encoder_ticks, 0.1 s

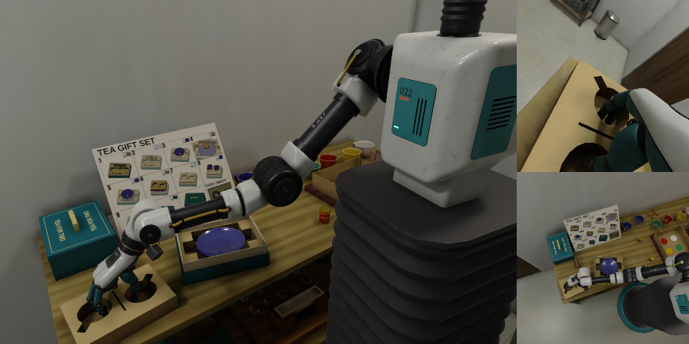R joints 39 4 47 12 -49 -15, 639 -258 33, 0 0 -100, 99 14 0, 52, tips 15 13 125, 24 80 125, 6 80 125, -10 40 66, -21 39 59. Torso joints 437. Base. Camera 575 460 673, -35 -83 -43, -91 41 -3
2489,2099,2584,2189,1487,1878,52,15,13,125,24,80,125,6,80,125,-10,40,66,-21,39,59,437,0,0,2048

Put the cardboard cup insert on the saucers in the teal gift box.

2488,2099,2584,2188,1487,1878,44,15,20,125,24,75,125,6,75,125,-10,40,67,-21,39,59,437,0,0,2048
